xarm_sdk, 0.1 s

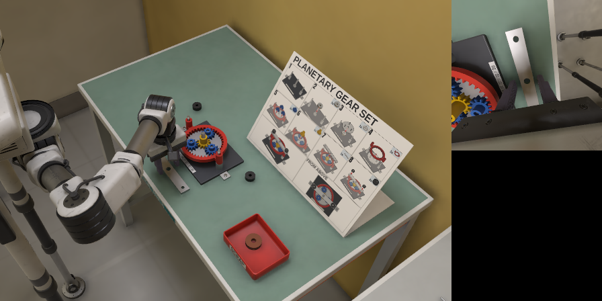R 544 -76 883, 0 0 -100, -99 -14 0, 42. Base. Camera 311 -909 1932, 29 59 -76, 90 -44 0
arm.set_servo_cartesian([543.9, -75.7, 882.7, -179.8, -0.3, -81.8])
arm.set_gripper_position(328)
base.move(0.0, 0.0, 0.0)

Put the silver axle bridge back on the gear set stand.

arm.set_servo_cartesian([543.9, -75.8, 873.7, -179.8, -0.3, -81.8])
